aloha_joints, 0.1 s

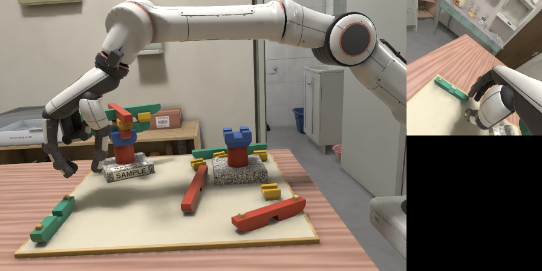R joints -7 42 46 -23 66 -8, 861 99 106, -2 1 -100, 100 -2 -2, 32, tips 21 39 176, 34 93 178, 9 93 178, -14 58 94, -30 56 85. Torso joints 383. Base. Camera 611 768 324, 1 -97 -25, -100 1 -6
[-0.117, 0.730, 0.806, -0.408, 1.149, -0.142, 0.23, 0.021, 0.039, 0.176, 0.034, 0.093, 0.178, 0.009, 0.093, 0.178, -0.014, 0.058, 0.094, -0.030, 0.056, 0.085, 0.383, 0.000, 0.000, 0.000]

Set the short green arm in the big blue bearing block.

[-0.129, 0.844, 0.680, -0.415, 1.145, -0.124, 0.24, 0.021, 0.040, 0.176, 0.034, 0.093, 0.178, 0.009, 0.093, 0.178, -0.014, 0.058, 0.094, -0.030, 0.056, 0.085, 0.383, 0.000, 0.000, 0.000]
